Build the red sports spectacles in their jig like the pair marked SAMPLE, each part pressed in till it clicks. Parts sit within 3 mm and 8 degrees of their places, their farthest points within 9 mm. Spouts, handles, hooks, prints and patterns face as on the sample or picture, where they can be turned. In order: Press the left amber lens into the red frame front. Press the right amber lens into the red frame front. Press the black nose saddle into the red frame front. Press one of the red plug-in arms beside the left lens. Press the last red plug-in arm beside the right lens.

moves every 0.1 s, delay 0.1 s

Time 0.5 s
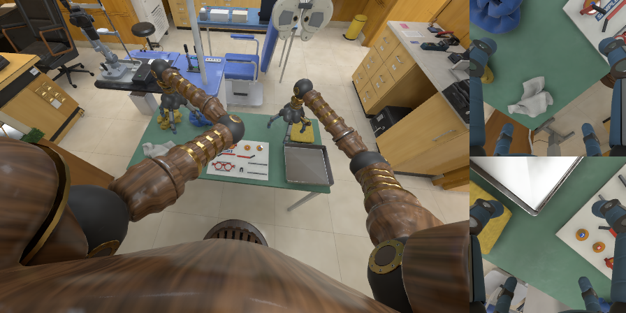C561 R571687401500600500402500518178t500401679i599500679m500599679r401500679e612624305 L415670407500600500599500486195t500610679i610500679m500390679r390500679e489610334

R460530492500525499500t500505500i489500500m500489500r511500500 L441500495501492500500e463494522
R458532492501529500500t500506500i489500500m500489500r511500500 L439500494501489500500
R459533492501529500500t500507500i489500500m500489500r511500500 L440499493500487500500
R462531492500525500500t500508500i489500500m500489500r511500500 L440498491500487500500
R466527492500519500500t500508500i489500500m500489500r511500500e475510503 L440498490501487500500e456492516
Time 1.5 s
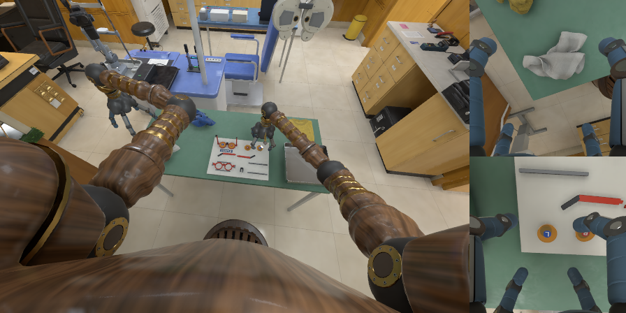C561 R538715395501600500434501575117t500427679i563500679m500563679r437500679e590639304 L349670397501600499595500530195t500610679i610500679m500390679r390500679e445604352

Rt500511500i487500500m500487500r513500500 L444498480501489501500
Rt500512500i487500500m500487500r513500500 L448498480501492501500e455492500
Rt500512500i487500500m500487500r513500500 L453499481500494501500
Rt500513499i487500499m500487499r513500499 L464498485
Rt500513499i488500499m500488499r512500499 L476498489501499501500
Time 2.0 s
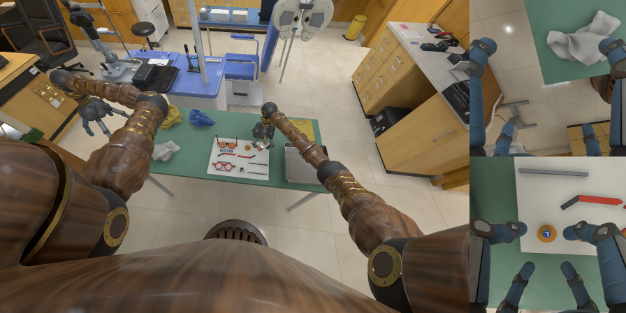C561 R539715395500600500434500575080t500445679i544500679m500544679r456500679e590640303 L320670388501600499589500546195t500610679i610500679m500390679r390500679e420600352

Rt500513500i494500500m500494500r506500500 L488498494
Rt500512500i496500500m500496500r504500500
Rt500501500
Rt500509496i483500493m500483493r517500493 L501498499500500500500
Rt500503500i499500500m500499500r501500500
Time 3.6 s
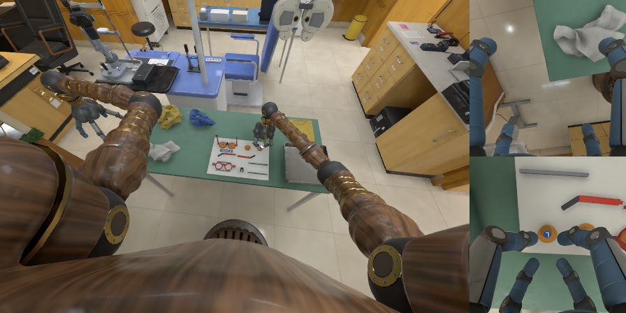C561 R539715395500600500434500575050t500465679i534500679m500535679r465500679e590640303 L316670386500600500589500546195t500610679i610500679m500390679r390500679e414600351

R501516499e498515503 L501515499e499516500
R501515499e498514503 L501513499e498515500
R501508499e498507503 L501507499
hold
hold
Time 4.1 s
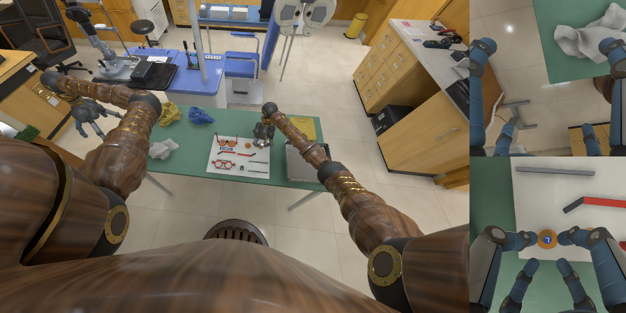C561 R539715395500600500434500575050t500465679i534500679m500535679r465500679e590640303 L316670385500600500589500546195t500610679i610500679m500390679r390500679e414599351

hold
hold
R500504499
R501510500
R501517500
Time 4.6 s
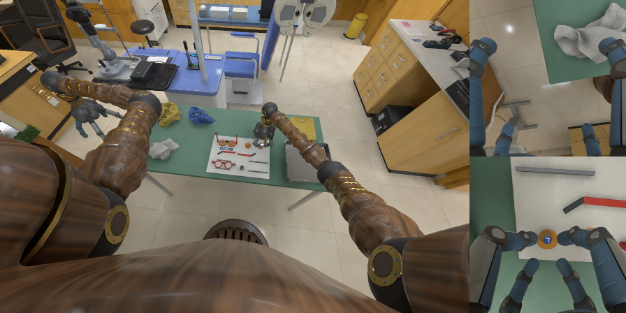C561 R539715395500600500434500575050t500465679i534500679m500535679r465500679e590640303 L316670386500600500589500546195t500610679i610500679m500390679r390500679e414600351

R501520500500500501500
R500518499
R501512499
R501505499
hold
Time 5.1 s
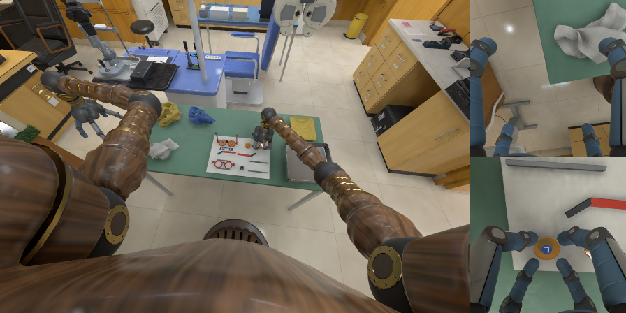C561 R539725395500600499434500575050t500465679i534500679m500535679r465500679e587641303 L316670386500600500589500546195t500610679i610500679m500390679r390500679e414599351

hold
Rt500502500i498500500m500497500r503500500
Rt500505500i496500500m500495500r505500500
Ri496500500m500495500r506500500
Rt500505500i496500500m500495500r506500500
Rt500505500i496500500m500495500r506500500
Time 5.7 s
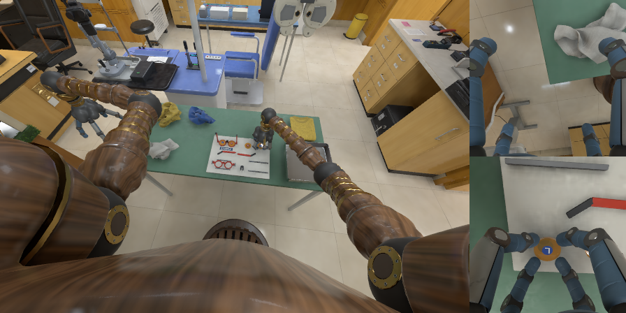C561 R539725395500600500434500575042t500469679i531500679m500531679r469500679e587641303 L316670386500600500589500546195t500610679i610500679m500390679r390500679e414599351

Rt500499500i499500500m500499500r500500499
Rt500503498i496500498m500495497r506500497
Rt500505497i493500496m500492496r509500495
hold
Rr508500497
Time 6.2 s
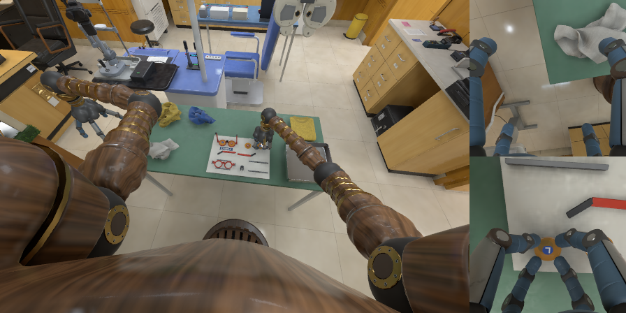C561 R539725395500600500434500575038t500471678i529500678m500528679r472500679e587641303 L316670386500600500589500546195t500610679i610500679m500390679r390500679e414600351

Ri495500498
Ri496500499
R501500498t500502499i495500498m500496498r505500498
R501499498t500503499i494500497m500494497r506500497
R501498498t500503499i493500497m500493497r508500497
R501496499t500501500i496501498m500497498r505500498
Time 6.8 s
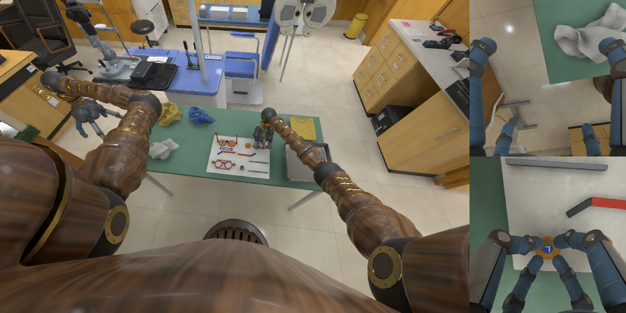C561 R539725395500600500434500575029t500476676i527499677m500524677r476500677e588641303 L316670386500600500589500546195t500610679i610500679m500390679r390500679e414600351

R501493499
R500491499
R500492499
R501495499t500500499
hold
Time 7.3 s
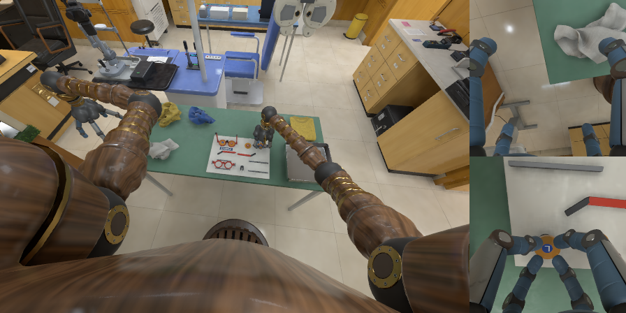C561 R539722396500600500434500575028t500476677i527499677m500524676r476500677e588641303 L316670386500600500589500546195t500610679i610500679m500390679r390500679e414599351

hold
Rm500497499
R499498498
R495496494
R488494489
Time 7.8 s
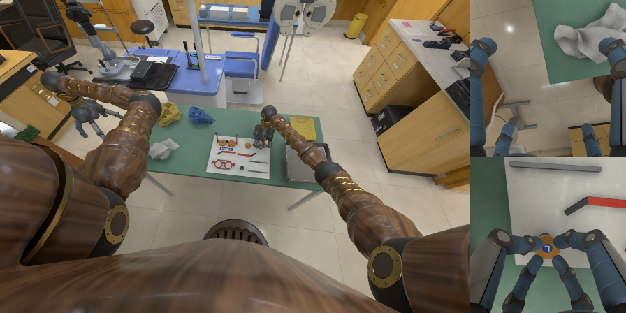C561 R539721395500600500434500575028t500475676i527499677m500523676r476499677e588641303 L316670386500600500589500546195t500610679i610500679m500390679r390500679e414599351

R476495479
R464497470e491509493
R456499464t500501500i495501498e487511493
R454499464500501499500t500502500i494501498m500496499r506501497e483511493
R453501464t500501500i495501498m500497499r505501497e480511495
